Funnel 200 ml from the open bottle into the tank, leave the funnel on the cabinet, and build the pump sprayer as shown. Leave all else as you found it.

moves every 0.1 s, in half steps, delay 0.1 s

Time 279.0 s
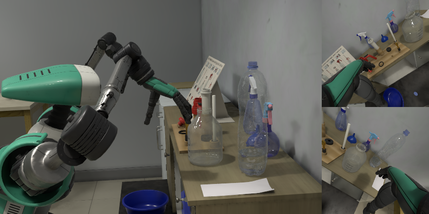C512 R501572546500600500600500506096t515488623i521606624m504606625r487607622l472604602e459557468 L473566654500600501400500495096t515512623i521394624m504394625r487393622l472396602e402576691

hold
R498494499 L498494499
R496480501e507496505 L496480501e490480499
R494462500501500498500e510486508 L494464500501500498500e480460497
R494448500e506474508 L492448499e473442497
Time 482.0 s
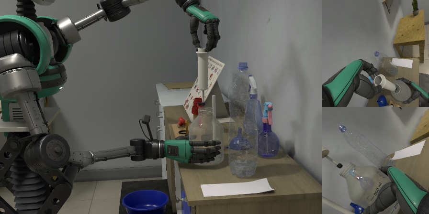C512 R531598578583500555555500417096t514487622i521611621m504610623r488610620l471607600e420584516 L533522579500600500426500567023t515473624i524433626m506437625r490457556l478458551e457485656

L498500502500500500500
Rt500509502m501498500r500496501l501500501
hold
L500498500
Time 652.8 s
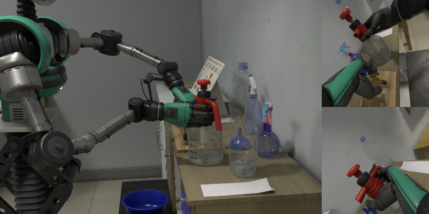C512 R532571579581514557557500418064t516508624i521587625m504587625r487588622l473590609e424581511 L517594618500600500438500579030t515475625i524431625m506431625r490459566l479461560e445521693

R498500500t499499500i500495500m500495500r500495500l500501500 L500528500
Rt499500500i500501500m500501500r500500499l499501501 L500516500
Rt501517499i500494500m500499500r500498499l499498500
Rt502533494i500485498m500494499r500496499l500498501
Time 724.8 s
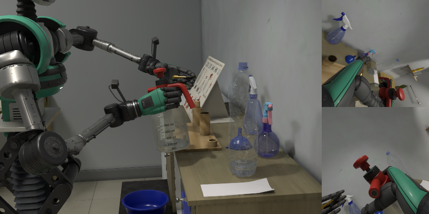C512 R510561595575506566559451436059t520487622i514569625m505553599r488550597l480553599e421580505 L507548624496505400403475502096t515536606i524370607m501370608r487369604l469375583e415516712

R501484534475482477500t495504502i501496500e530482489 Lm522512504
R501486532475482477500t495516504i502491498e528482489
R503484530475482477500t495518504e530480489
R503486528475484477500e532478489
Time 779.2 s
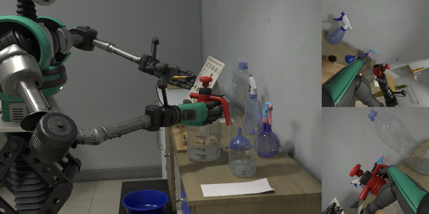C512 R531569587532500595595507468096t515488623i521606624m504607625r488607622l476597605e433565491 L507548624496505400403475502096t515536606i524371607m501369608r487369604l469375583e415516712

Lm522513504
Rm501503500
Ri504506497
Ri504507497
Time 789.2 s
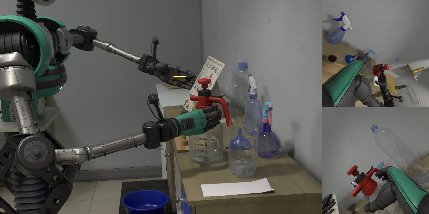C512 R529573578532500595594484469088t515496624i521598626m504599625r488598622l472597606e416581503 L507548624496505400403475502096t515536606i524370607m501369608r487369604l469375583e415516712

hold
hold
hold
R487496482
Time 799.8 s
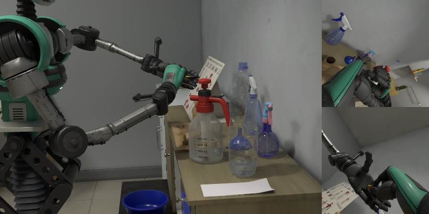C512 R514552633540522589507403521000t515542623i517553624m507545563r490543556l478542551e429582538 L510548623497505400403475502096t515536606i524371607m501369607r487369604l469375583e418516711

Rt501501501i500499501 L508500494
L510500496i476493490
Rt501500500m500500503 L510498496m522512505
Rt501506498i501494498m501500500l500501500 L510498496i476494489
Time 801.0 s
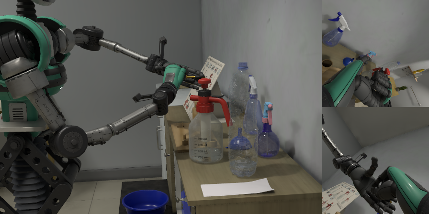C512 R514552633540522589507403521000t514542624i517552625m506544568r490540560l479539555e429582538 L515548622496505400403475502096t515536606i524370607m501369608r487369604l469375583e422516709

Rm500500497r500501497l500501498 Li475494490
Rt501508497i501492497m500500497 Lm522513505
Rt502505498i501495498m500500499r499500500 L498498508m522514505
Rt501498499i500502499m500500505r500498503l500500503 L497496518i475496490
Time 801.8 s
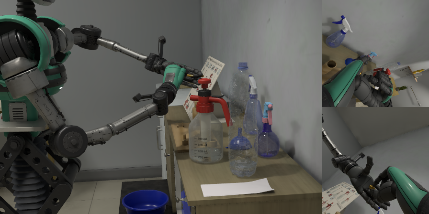C512 R514552633540522589507403521000t515536624i516558625m506544572r490540563l479539556e429582538 L514547626496505400403475502096t515536606i524370607m501370608r487369604l469375583e420515710

R504496502498500502500r500500502l500500502 L497498518
R510490504496502504500
R514488506494502504500r500501501l500501501 Lm522512505
R514490508494502504500 L500498498
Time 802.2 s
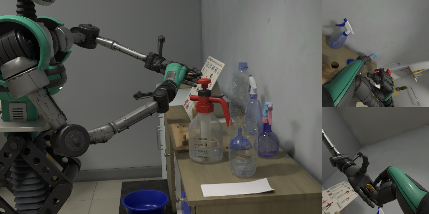C512 R515551634541525588508403523006t515532624i516561625m506544574r490540565l479539559e431581537 L513547630497505400403475502096t515536606i524370607m501370608r487369604l469375583e418514711

R516488509494502506500
R516488509494504506500
R510490504
hold
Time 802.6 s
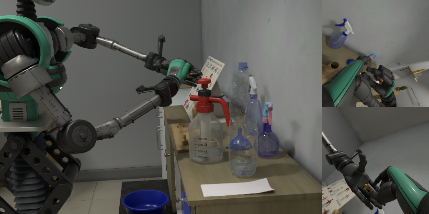C512 R519549636541530586512405527006t515532624i516561625m506544574r490540566l479539559e436578535 L513547630496505400403475502096t515536606i524370607m501370608r487369604l469375583e418514711

hold
R504502504 Li476495490m522512504
R508504510
R510504514
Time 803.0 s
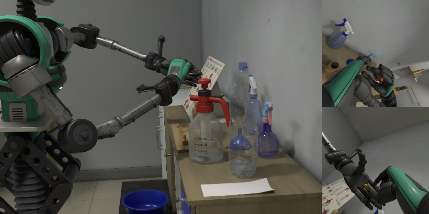C512 R519549637541530586512405527006t515532624i516561625m506544574r490541566l479539559e437578535 L513547630496505400403475502096t515536606i524370607m501370608r487369604l469375583e418514711

R508506512
R508506512
R508504510
R506502506
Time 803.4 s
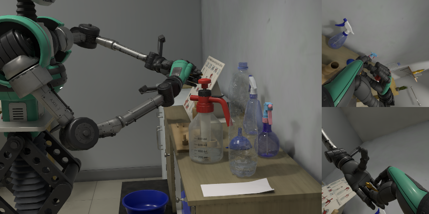C512 R521550639541530586512405527006t515532624i516561625m506544574r490541566l479539559e437577539 L513547630496505400403475502096t515536606i524371607m501370608r487369604l469375583e418514711

R502500502
hold
Rt500502500i500497500
Rt499504500i500495500
hold
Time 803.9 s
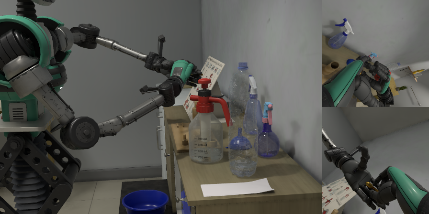C512 R521550640541530586512405527005t515532624i516560626m506544574r490541566l479539559e438577540 L513547630496505400403475502096t515536606i524371607m501370608r487369604l469375583e418514711

Rt500504500i501495500 Lm522511504
Rt500504500i500495500
Rt500504500i500498500
Rt501503499i501496498
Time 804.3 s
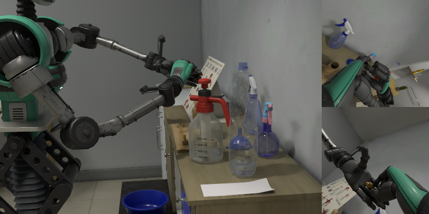C512 R521550640541530586512405527000t515536625i516556626m506544574r490541566l479539559e438577540 L513547630496505400403475502096t515536606i524371607m501370608r487369604l469375583e418514711

Rt501507497i502492496m500500498r500500498l500500498
Rt501510496i502487495m500500497r500500497
Ri502489496m500500497l501500497 Li476494489
Rm500500497r500500497
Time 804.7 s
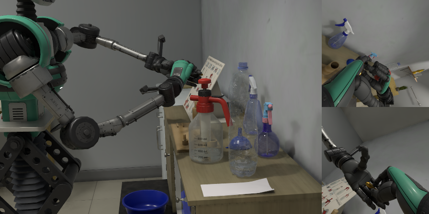C512 R522550640541530586512405527000t515537624i517555625m506544572r490541564l478539558e438577540 L513547630496505400403475502096t515536606i524371607m501370608r487369604l469375583e418514711

Rm500500497r500500497l501501498 Lm523510504
Rm500500497l501500498
Rm500500497r500500497l500500498
hold
Rm500500497r500500497l500500498
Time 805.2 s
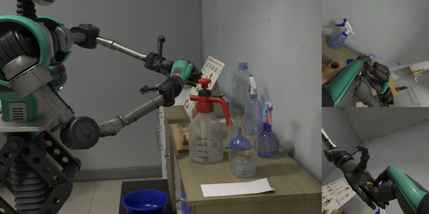C512 R522550640541530586512405527000t515537624i517555625m506544567r491540560l479540554e438577540 L513547630497505400403475502096t515536606i524370607m501369608r487369604l469375583e418514711

Lm522512504
hold
Rm500501498r499501498l500501498
L500500500500502500500i475494490
L500500506500506500500
Rt502510497m500500499r500502499l500501499 L500500512500512500500
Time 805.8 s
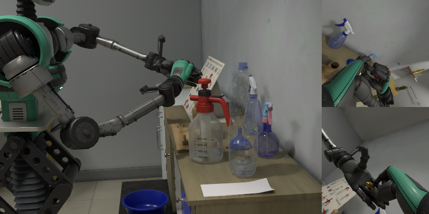C512 R522550640541530586512405527000t515537624i517555625m506545564r490541556l479541551e438577540 L513547630496505400403475503096t515536606i524369607m501369608r487369604l469375583e418514711

L501500516500516500500
L501500516500518500500i475496491
L501498516500516500500
L499498518500516500500i475497491
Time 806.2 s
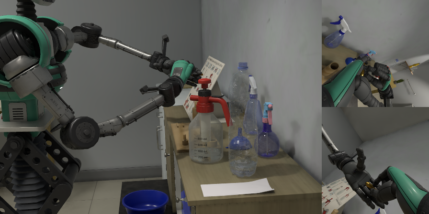C512 R522550640541530586512405527000t515537624i517555625m506545563r490543556l478541551e438577540 L513547633485505401404475514096t515536606i524368607m501370608r487369604l469375583e421513710

L499500518500516498500
L501500518500516500500i476498492
L501500518500516500500
L501500518500516500500i476498492m522511503
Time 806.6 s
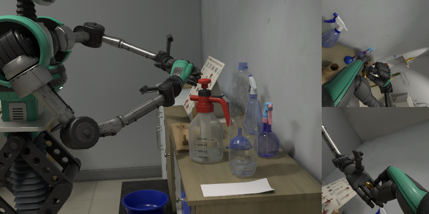C512 R521550640541530586512405527000t515537624i517555625m506545563r490543556l478541551e438577540 L512546636474505404406475525096t515536606i524369606m501370608r487369604l469375583e424513708

L501500518500516500500
L501500516500514500500i476498493
L500500512500508500500i476498493
Rt500507498i501493498 Lm523509503
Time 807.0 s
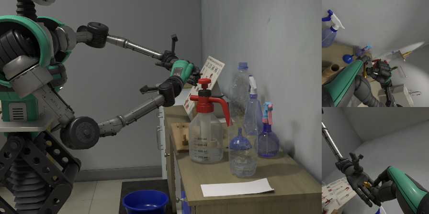C512 R522550640541530586512405527000t516540623i518551624m506545563r490543556l478541551e438577540 L512547640463504407410475535096t515536606i524370606m501371608r487369604l469375583e429513706

L500498500i476498493
Rt499500501i499500501m500499511r500498510l501498509
Rt499501501
Rt499502501r500498509 Lm523509503
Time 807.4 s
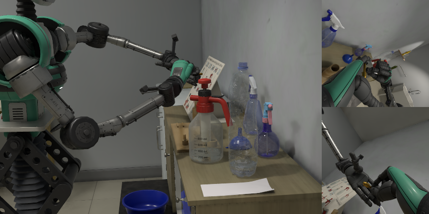C512 R521550640541530586512405527000t516540623i518551625m506544565r490542557l478541552e438577540 L512547640463504407410475535096t515536606i524370607m501370608r487369604l469375583e429513706

Rt500503500
R498498496t501505498i501495498r500500501
Rt501506498i501492498m500500497r500500497l500500497
R498498496t501504498i501494498 Li476498494
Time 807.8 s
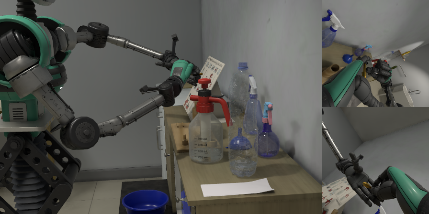C512 R521550640541530586512405527000t515540625i516552626m506544574r490540566l479539560e438577540 L512547640463504407410475535096t515536606i524370607m501370608r487369604l469375583e429513706

Ri501495499m500500497r500500497
Rm500500497r500501498l500501498
Rt500506499i500498499m500500499l500500499 Lm523509502
Rt500507499i500497499m500500499
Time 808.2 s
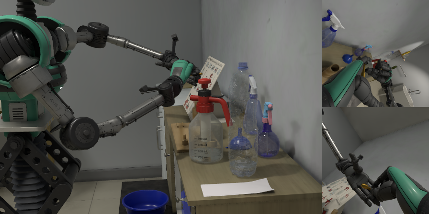C512 R521550639541530586512405527000t515539624i517550625m506544570r490541562l479540556e438577539 L512547640463504407410475535096t515536606i523371608m501370608r487369604l469375583e429513706

Rr500500499 Li476497492
R498498498t500505499i501500500
R494496490t501500499i500503501m500500501r500500501l500500501 Li478495491
R491492484502500500500t501493499i499511501m500500503r500500502l500500502 Li479494490m522513506
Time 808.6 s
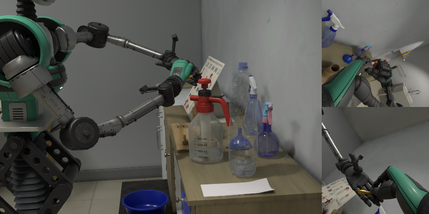C512 R521550639541530586512405527000t514540625i517551625m506544569r490541561l478540556e438577539 L512547640463504407410475535096t515536606i519374610m502366605r487369604l469375583e429513706

R488486488506498500500t500489499i497517501m500500505r500499504l500500503 Li481491488m521515507
R488482496508496498500i498512500l500500502 L498498500i483488486m519518509
R488482506510496498500i499507498r500500502l500500502 L496492504i484484483m515521510r501501501
R490482510512496498500t500498500r500500501e493502516 L494488508i488481481m514523511
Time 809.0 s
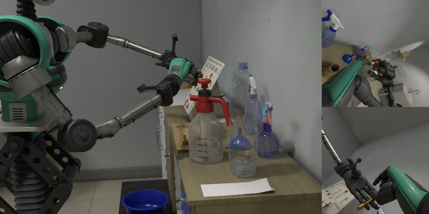C512 R519547637540526588511403524009t515530624i515564626m506544574r490540565l478539559e436578538 L512546640463504407410475535096t515536606i512382614m511362602r486368603l469374583e429513706

L494484510i492477479m510525512r502503502
Rl501500500 L492484508i494475477m509526513
L492484508i495473475m507527513r502504503l500501502
L494486508i497471473m506529514r502504503
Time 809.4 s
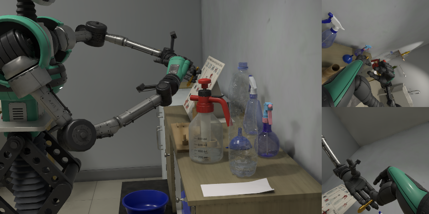C512 R518545638539522590511402519011t515529624i515565625m506544575r490540566l479539559e435579540 L510544642463504407410475535096t515536606i511383614m513362602r487367603l469374582e427511707

L496490506i498471473m505530515r502505504
L498496502i499470473m504532515
Li500470472m503534515
Li500469472m502535515
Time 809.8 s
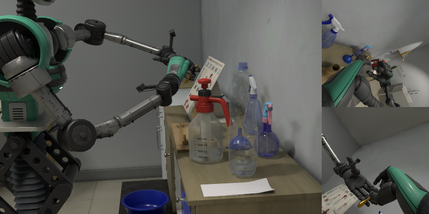C512 R518545638539522590511402519011t515529624i515565625m506544575r490540566l479539559e435579540 L510542643463504407410475535096t515536606i514382614m513362602r488369604l470376584e426510707

Li501470472m501535515
Rt500499501i500503501m500500501 Li501469472m500535515
Rt500490503i500514503m499501513 Li500470471m500534515
Rt500475502i503528502m498513534 Li496473473m502532514r500499499l500499498
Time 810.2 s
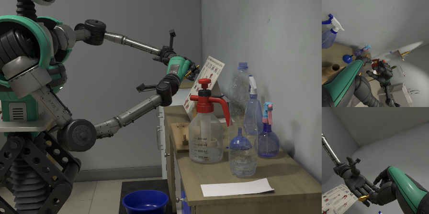C512 R518545638539522589511402519012t515528625i515566626m506544575r490540566l479539559e435579540 L510542643463504407410475535096t515536606i526371608m503370607r489372606l469376585e426510707

Rt500465499i507535498m497539547 Li491489486m507516505r499498498
Rt500469496i507527496m500560537 Li501508510m497486497
Ri506515496m502545517 Li503517519m495476492r499498499
Rm503528502 Li503517518m495477492
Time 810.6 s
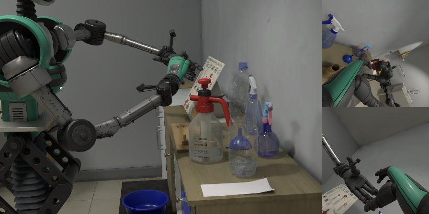C512 R518545638539522589511402519088t515493624i522603625m504589626r490540566l479539559e435579540 L510542643463504407410475535096t515536606i519355592m508389616r488370605l470377586e426510707

Rm501510499 Li501512511
Rm500506500 Lm499495497
hold
Rt500511502i500489502m500493500
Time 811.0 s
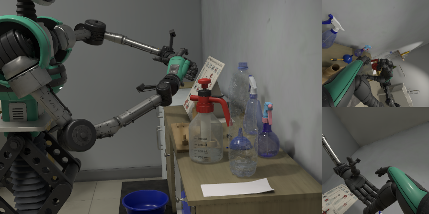C512 R518545638539522589511402519096t515488623i524606624m506606625r490540566l479539559e435579540 L510542643463504407410475535096t515536606i521370607m504371609r488369604l470377586e426510707

Rt500517502i500484502m500488500
Rt500516501i500484501m500488500
Rt500512500i500489500m500488500
Rt500510500i500489500m500488500
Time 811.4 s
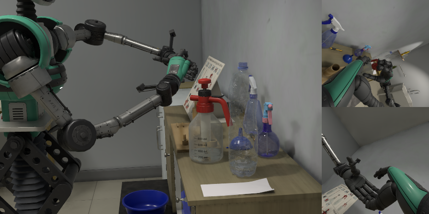C512 R518545638539522589511402519073t515504625i524590626m506594625r490540566l479539559e435579540 L510542643463504407410475535096t515536606i521370607m504370608r488369604l470377586e426510707

Rt500513500i500488500m500488500
Rt500514500i500488500m500488500
Ri500488500m500488500
Rt500509500i500488500m500488500
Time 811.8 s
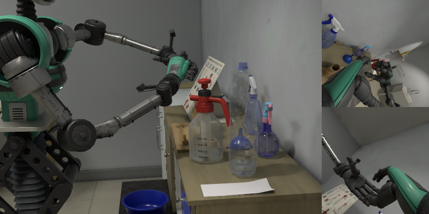C512 R518545638539522589511402519048t515516625i524577626m506581625r490540566l479539559e435579540 L510542643463504407410475535096t515536606i521370607m504370608r488369604l470377586e426510707

Rt500509500i500494500m500488500
Rt500503500i500494500m500495500
Rt500504500m500495500
Rt501502499i500497499m500498499
